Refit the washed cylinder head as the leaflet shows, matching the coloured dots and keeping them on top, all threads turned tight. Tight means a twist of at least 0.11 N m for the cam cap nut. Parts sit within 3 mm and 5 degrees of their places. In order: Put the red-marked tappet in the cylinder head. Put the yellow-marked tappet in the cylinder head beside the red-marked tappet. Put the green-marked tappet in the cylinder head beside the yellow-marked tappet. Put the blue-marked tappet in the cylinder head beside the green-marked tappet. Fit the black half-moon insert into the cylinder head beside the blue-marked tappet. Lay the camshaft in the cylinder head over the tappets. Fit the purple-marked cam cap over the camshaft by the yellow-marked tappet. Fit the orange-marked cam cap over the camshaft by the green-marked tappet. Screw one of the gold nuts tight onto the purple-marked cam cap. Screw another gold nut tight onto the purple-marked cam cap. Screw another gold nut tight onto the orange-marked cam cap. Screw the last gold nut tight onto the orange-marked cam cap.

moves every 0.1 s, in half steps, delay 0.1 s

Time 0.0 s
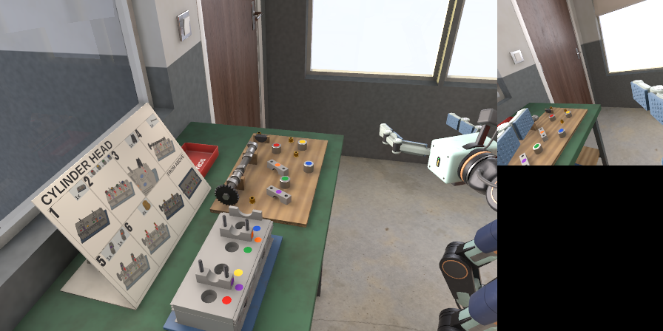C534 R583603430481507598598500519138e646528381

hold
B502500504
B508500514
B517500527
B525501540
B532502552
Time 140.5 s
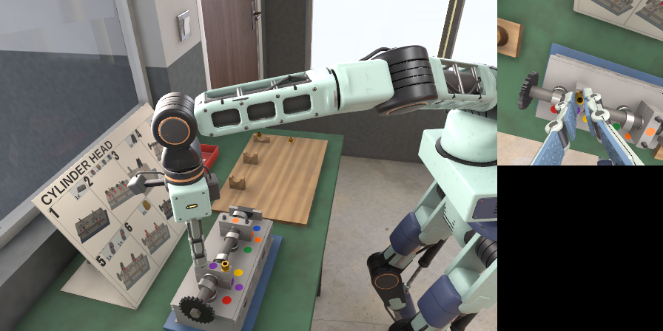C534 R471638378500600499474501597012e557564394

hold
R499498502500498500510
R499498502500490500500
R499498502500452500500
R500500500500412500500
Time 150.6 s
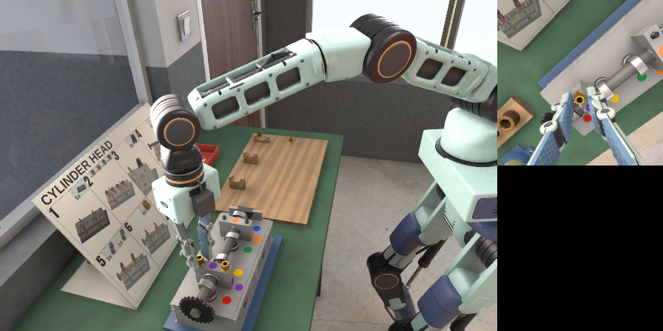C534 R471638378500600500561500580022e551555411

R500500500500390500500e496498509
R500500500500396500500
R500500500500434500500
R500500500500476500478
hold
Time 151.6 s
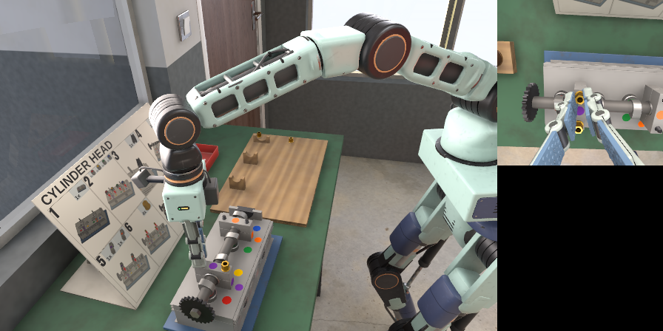C534 R471638378501600500509500600012e550555413

R500500500500610500500
R500500500500612500500e508504482
R500500500500610500500
R499500502500610500500
R499500502500610500500
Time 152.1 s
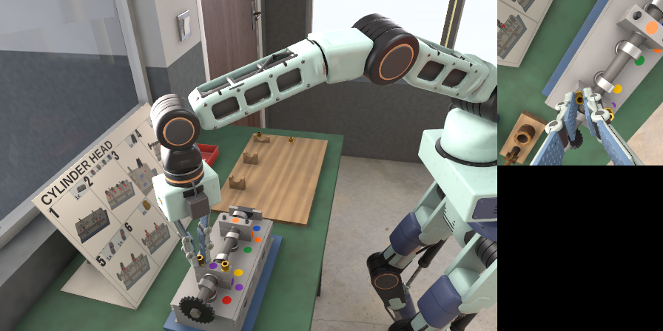C534 R471638378500600500590500543012e552555409

R499500502500612500500
R499500502500610500500
R499500502500610500500
R499500502500610500500
R499500502500610500500e504510482
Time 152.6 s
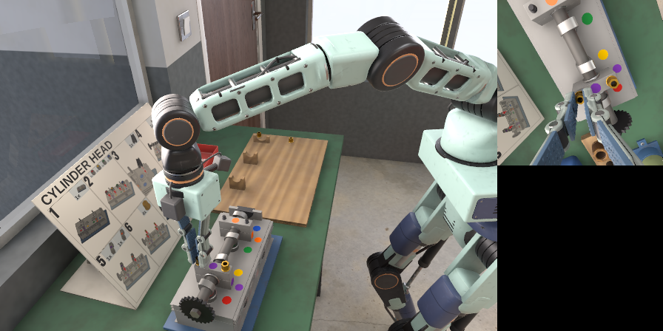C534 R471638378500600500582500443012e553556406

R499500502500612500500
R499500502500612500500
R499500502498610499500
R499500502498612499500
R499500502500610500500
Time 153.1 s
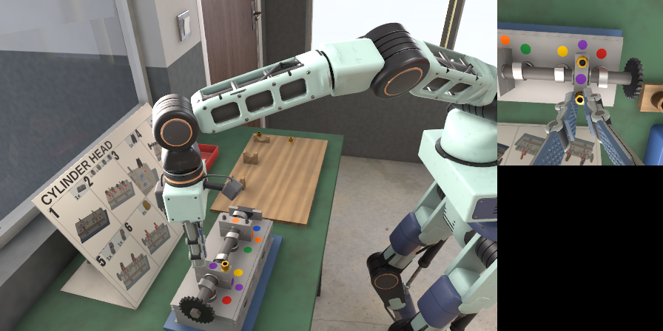C534 R471639378500600500492500400012e555558402

R499500502500610500500
R499498502500612500500
R499498502500612500500e505510485
R499498502500610500500
R499498502500610500500
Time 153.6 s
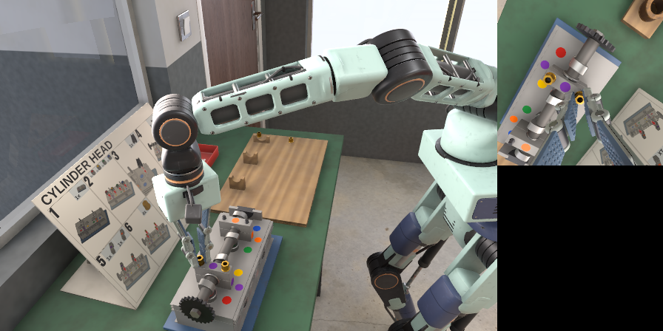C534 R471639378501600499410500457012e556560399

R499498502500612500500
R499498502500610500500
R499498502500610500500
R499498502500612500500
R497498501500610500500e502512490
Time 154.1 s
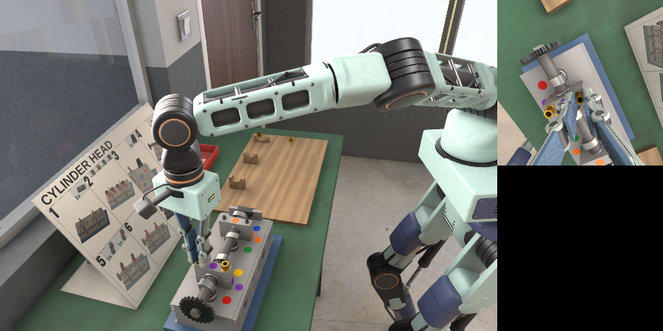C534 R471639378500600500418501557012e556562397

R497498501500602500500
R497498501500564500500
hold
hold
R496498503500500500500
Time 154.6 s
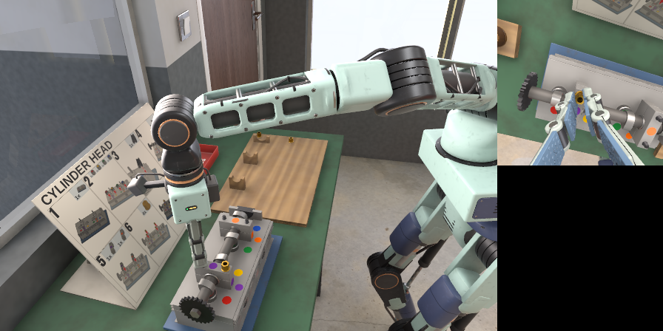C534 R471639378501600500474500597012e557564395

hold
hold
R497498501499498502510
R497498501499488502500
R499498502500452500500
R500500500500412500500
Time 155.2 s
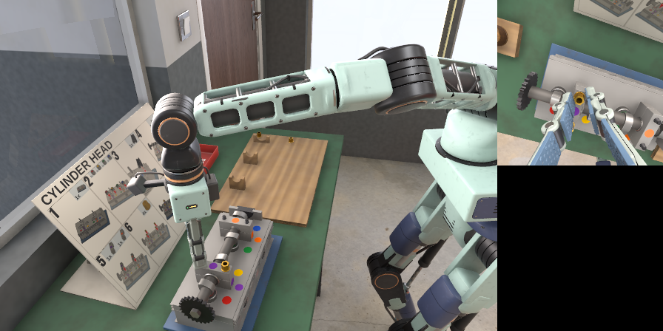C534 R471639379500600499467501594022e557564395

R501500498500394500500
R500500500500390500500e500498504
R500500500500388500500
R501502498500390500500
R500500500500390500500
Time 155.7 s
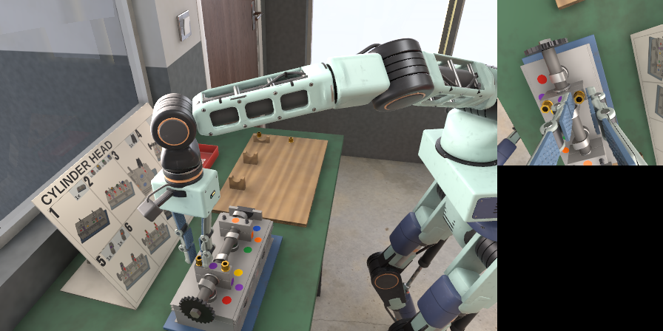C534 R471639378501600499403501523022e556562397

R500500500500390500500
R500500500500388500500
R502500501500390500500
R500500500499390502500
R500500500499390502500e500492504
